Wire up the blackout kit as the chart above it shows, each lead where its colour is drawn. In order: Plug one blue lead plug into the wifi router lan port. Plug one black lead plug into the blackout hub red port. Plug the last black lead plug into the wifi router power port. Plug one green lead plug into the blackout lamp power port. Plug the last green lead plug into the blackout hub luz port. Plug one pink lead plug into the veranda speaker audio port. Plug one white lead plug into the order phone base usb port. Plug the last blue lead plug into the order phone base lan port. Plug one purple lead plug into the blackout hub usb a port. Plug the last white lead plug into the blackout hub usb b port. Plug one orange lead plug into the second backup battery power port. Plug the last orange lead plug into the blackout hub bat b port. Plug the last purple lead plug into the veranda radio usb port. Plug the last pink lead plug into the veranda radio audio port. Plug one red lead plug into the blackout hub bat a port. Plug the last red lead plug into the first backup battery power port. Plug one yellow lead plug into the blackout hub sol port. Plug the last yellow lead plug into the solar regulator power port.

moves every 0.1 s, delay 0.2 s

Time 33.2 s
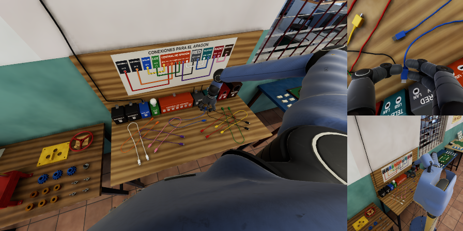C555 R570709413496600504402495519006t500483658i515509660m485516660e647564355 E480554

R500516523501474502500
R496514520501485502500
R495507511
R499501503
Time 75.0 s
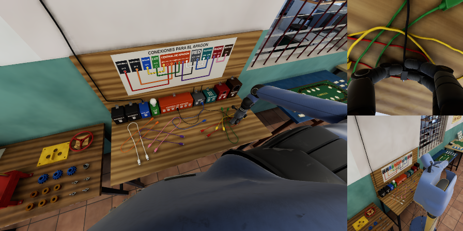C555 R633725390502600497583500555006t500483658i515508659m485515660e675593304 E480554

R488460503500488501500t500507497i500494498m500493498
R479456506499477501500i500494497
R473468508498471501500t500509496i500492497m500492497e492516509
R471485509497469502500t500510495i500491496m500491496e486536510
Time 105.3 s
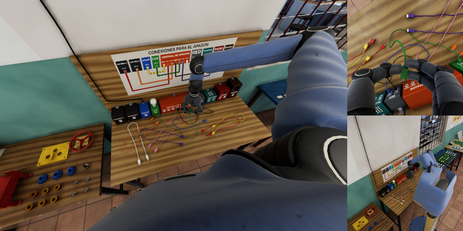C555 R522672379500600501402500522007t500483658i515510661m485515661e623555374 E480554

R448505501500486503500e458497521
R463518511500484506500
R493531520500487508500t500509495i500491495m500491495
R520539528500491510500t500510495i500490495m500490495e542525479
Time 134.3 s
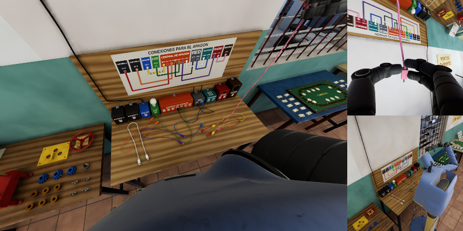C555 R598529361427536558434487426006t500483659i515507661m485515661e684592257 E480554

R553527505495510493500e500495467
R551527509494509494500e501489465
R551527513494509494500e501484466
R551527515494508494500e501483471
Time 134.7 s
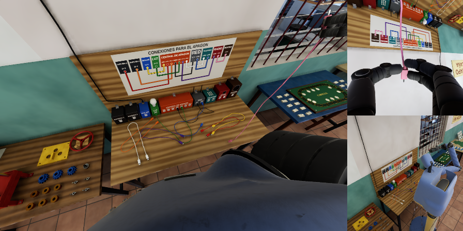C555 R621541362440545566422488438006t500483659i515507661m485515661e683591243 E480554

R550530516494508495500e501482478
R546534518492507495500e502481484
R541539519491506494500
R535545520490506493500
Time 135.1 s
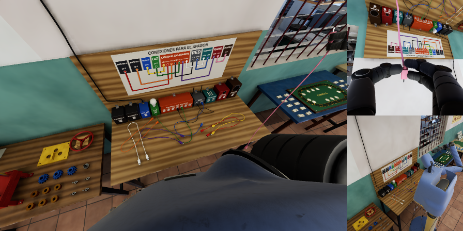C555 R646556369451556567415488449006t500483659i515507661m485515661e684584234 E480554

R528550520489505493500
R520553519488504493500e504484508
R515556519488503493500e505484515
R511556519488502492500e505483518
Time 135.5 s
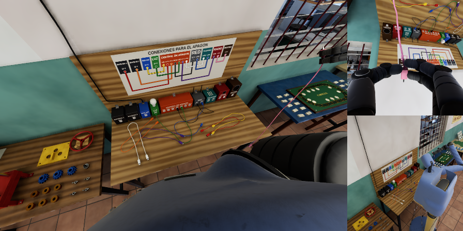C555 R659578376460570560411487456006t500483659i515507661m485515661e685576235 E480554

R510558518487502492500e505482522
R508558518487502492500e505481526
R508558518487502492500e504484529
R508558519488502492500e504484535
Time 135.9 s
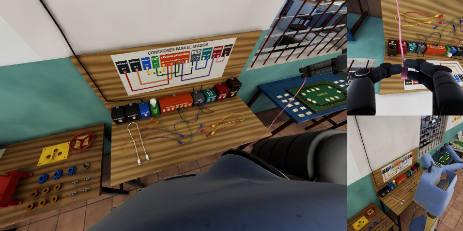C555 R664600383468581548409488459006t500483659i515507661m485515661e687569243 E480554

R508558519488502492500e503484538
R505558520488502492500e502483544
R503557523488502492500e500485551
R500556525488502493500e497488557
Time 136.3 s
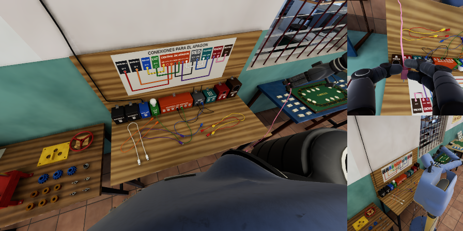C555 R669628391478593531407490464006t500483659i515507661m485515661e688563258 E480554

R496556527489501493500e494490561
R493554530490501493500e490490564
R490554530490502493500
R488551532491502494500
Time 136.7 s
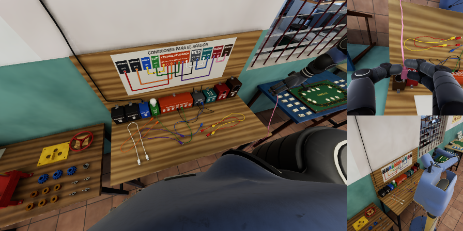C555 R669653402487598515406492467006t500483659i515507661m485515661e686558282 E480554

R486551533492502494500
R485550534495502496500
R486550533498502498500
R487549532500501500500
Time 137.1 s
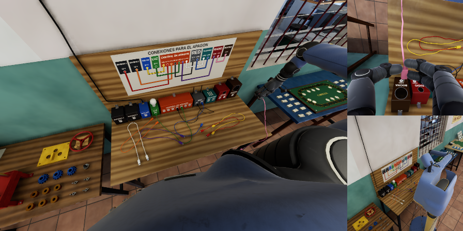C555 R664676416494600503405495470006t500483659i515507661m485515661e677557310 E480554

R486548534501501501500
R486547536502502502500
R486546538503502502500e467520550
R486542539503502502500e464523549
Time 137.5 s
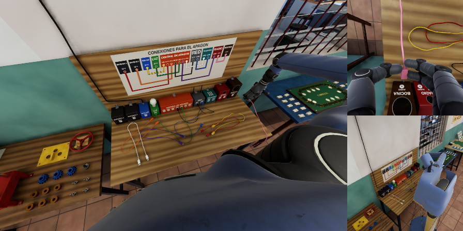C555 R659697431492600502404492473006t500483659i515507661m485515661e666562331 E480554

R486537539503502501500e461524547
R489529531502502501500e464525538
R492519522
R495509511
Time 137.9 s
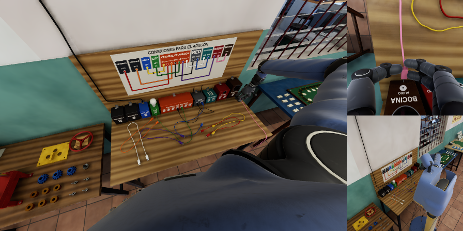C555 R654713445489599503404490475006t500483659i515507661m485515661e652570348 E480554

hold
R500498499t500511494i500491495m500491495
Rt500509496i500493496m500492497
R499498499501500500500
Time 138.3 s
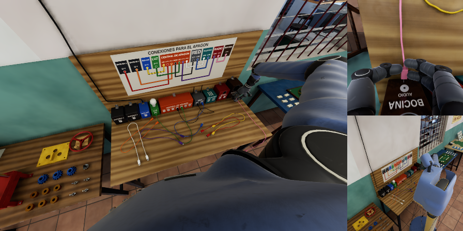C555 R653717450489599504404490476006t500483659i515507661m485515661e649572351 E480554

Rm500492496
hold
hold
R497498503500499499500
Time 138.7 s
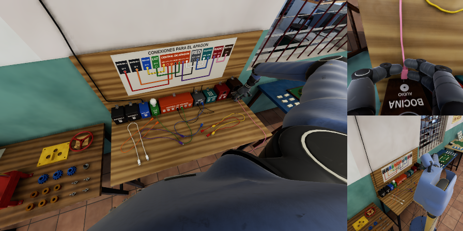C555 R653717450489599505404490476006t500482659i515507661m485516661e649572351 E480554

R495497507499498498500
R495497507t500510495i500492496m500491496
R497497506500499499500t500509495m500492496
R498497503
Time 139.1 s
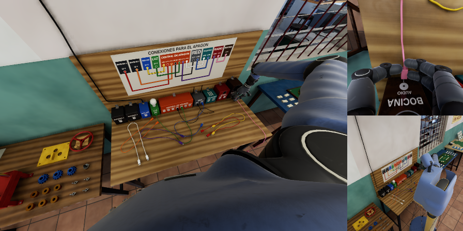C555 R652717453490599504404491474006t500482659i515507661m485515661e646573354 E480554

R498497503
R498498503
R497498504
R497498504
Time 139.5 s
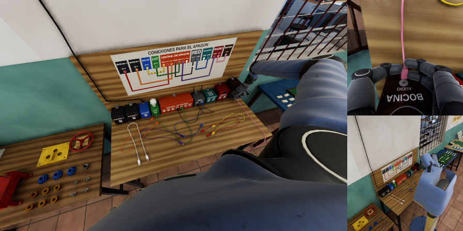C555 R651717455490599504404492473006t500482659i515507661m485515661e644574355 E480554

R498498504t500510495i500492495m500491496
R498498505t500511494m500490495
R497498505t500512493i500490494
R497498505m500489494
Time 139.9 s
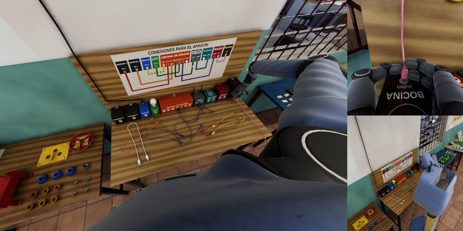C555 R651717457490599504404492473006t500482659i515507661m485516661e642575357 E480554

R496497507
R496497508
R496497509
R497498506
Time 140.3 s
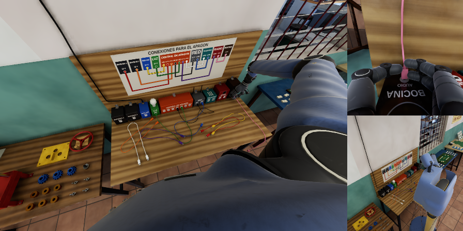C555 R650717459490599504404492473006t500483659i515507660m485516661e640575359 E480554

hold
hold
R498498501
R499498497
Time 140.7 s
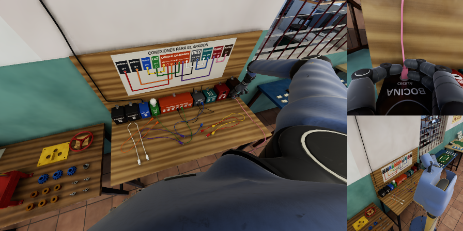C555 R650717459491599504404492473006t500483659i515507660m485516661e640576360 E480554

R499498497
hold
hold
R498497499
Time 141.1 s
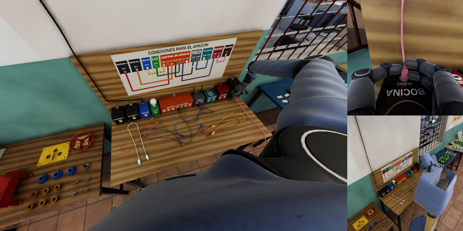C555 R651717458491599504404492473006t500483659i515506660m485515660e641575358 E480554

hold
hold
hold
Rt500511495i500492496m500491496
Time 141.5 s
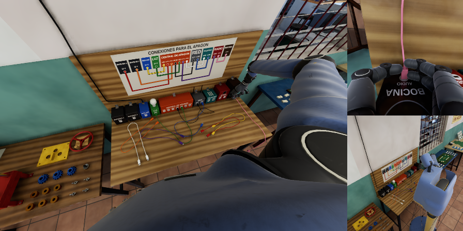C555 R650717458490599504404492473006t500483659i515506660m485515661e641575358 E480554

Rt500509495i500493496m500492496
hold
hold
hold
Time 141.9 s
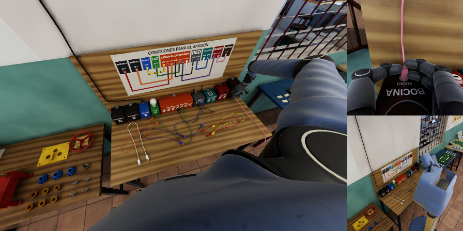C555 R650717458490599504404492473006t500482659i515507660m485516661e641575358 E480554

hold
hold
hold
hold
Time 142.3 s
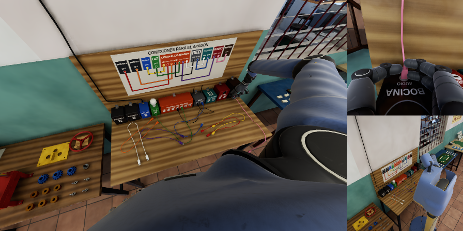C555 R650717458490599504404492473006t500482659i515507660m485516661e641575358 E480554

hold
hold
hold
hold
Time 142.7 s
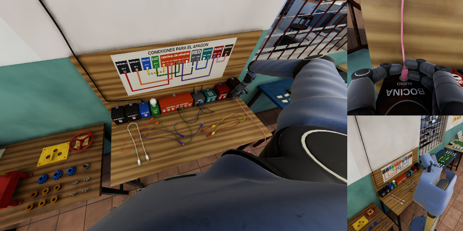C555 R650717458490599504404492473006t500482659i515507660m485516661e641575358 E480554

hold
hold
hold
hold
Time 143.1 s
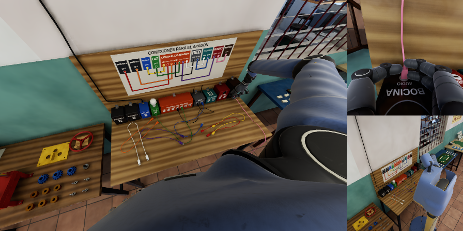C555 R650717458490599504404492473006t500482659i515507660m485516661e641575358 E480554

hold
hold
hold
hold
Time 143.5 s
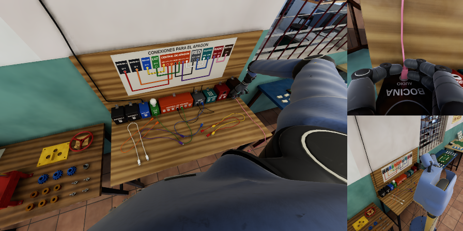C555 R650717458490599504404492473006t500482659i515507660m485516661e641575358 E480554

hold
hold
hold
hold
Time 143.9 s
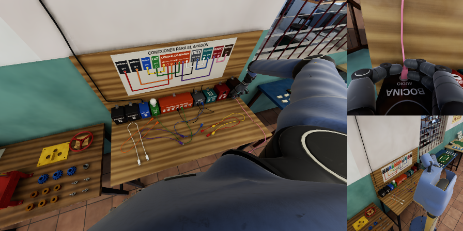C555 R650717458490599504404492473006t500482659i515507660m485516661e641575358 E480554

hold
hold
hold
hold
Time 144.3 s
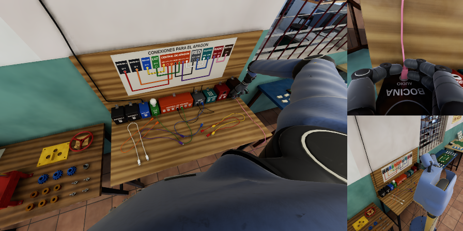C555 R650717458490599504404492473006t500482659i515507660m485516661e641575358 E480554

hold
hold
hold
hold
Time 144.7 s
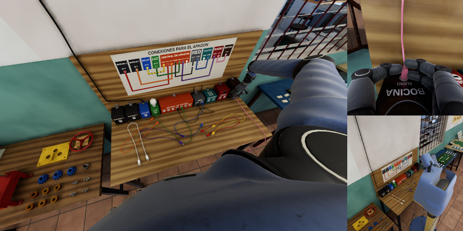C555 R650717458490599504404492473006t500482659i515506660m485516661e641575358 E480554

hold
hold
hold
hold
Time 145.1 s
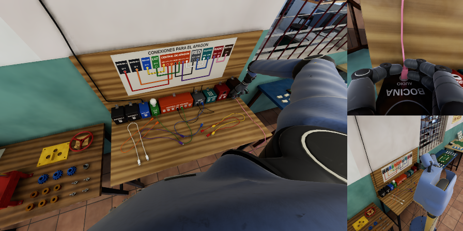C555 R650717458490599504404492473006t500482659i515506660m485516661e641575358 E480554

hold
hold
hold
hold
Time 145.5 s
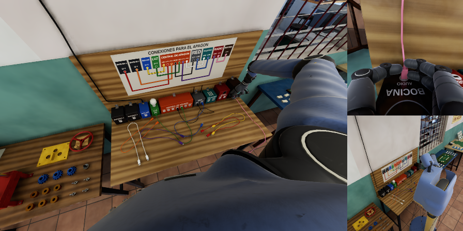C555 R650717458490599504404492473006t500482659i515506660m485516661e641575358 E480554

hold
hold
hold
hold
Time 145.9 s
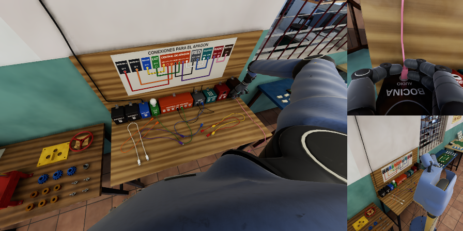C555 R650717458490599504404492473006t500482659i515506660m485516661e641575358 E480554

hold
hold
hold
hold
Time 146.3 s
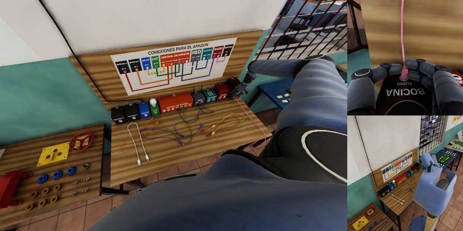C555 R650717458490599504404492473006t500482659i515506660m485516661e641575358 E480554

hold
hold
hold
hold
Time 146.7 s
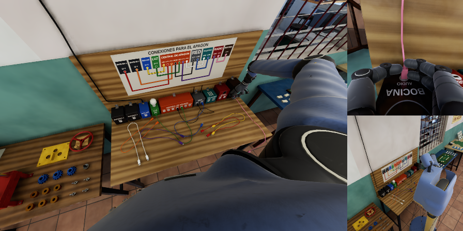C555 R650717458490599504404492473006t500482659i515506660m485516661e641575358 E480554

hold
hold
hold
hold
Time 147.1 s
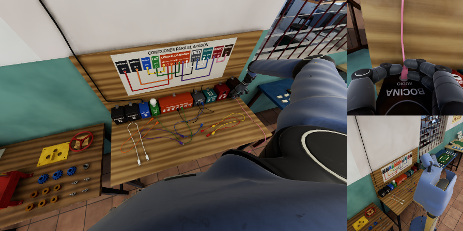C555 R650717458490599504404492473006t500482659i515506660m485516661e641575358 E480554

hold
hold
hold
hold
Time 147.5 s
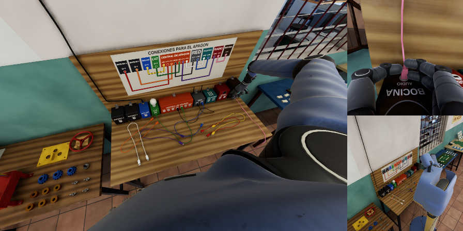C555 R650717458490599504404492473006t500482659i515506660m485516661e641575358 E480554

hold
hold
hold
hold
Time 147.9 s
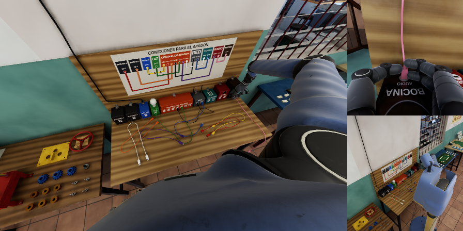C555 R650717458490599504404492473006t500482659i515506660m485516661e641575358 E480554

hold
hold
hold
hold
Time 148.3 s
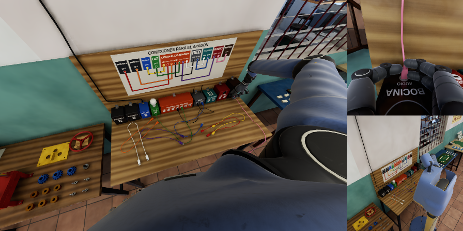C555 R650717458490599504404492473006t500482659i515506660m485516661e641575358 E480554

hold
hold
hold
hold
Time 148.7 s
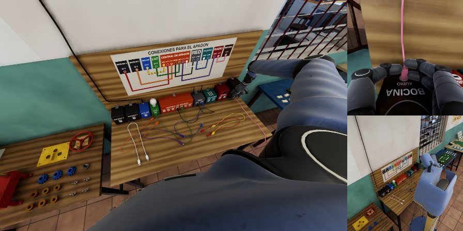C555 R650717458490599504404492473006t500482659i515506660m485516661e641575358 E480554

hold
hold
hold
hold
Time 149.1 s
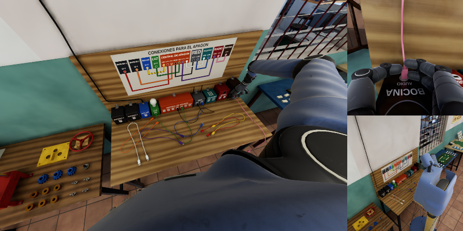C555 R650717458490599504404492473006t500482659i515506660m485516661e641575358 E480554

hold
hold
hold
hold
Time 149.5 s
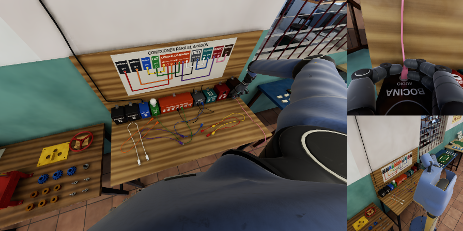C555 R650717458490599504404492473006t500482659i515506660m485516661e641575358 E480554

hold
hold
hold
hold
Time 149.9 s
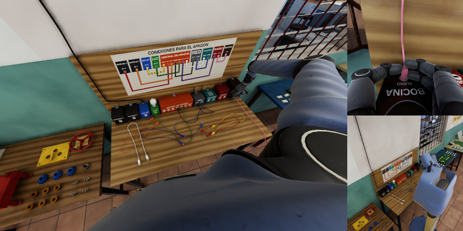C555 R650717458490599504404492473006t500482659i515506660m485516661e641575358 E480554

hold
hold
hold
hold
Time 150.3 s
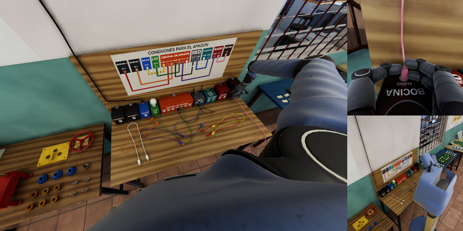C555 R650717458490599504404492473006t500482659i515506660m485516661e641575358 E480554

hold
hold
hold
hold
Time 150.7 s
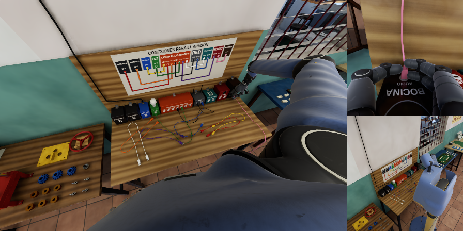C555 R650717458490599504404492473006t500482659i515506660m485516661e641575358 E480554

hold
hold
hold
hold
